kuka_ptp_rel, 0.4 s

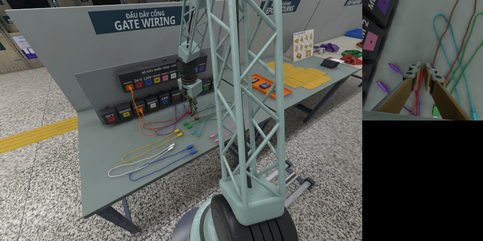R joints 17 32 121 -27 24 86, 648 -254 27, 4 -20 -98, -98 -20 0, 10. Torso joints 18. Base. Head -29 44. Camera 52 170 630, 62 -35 -70, -48 -88 0

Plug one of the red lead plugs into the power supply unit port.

PTP_REL {A1 1.01, A2 -0.68, A3 -1.60, A4 2.25, A5 1.88, A6 -3.45}
GRIP(0.0)
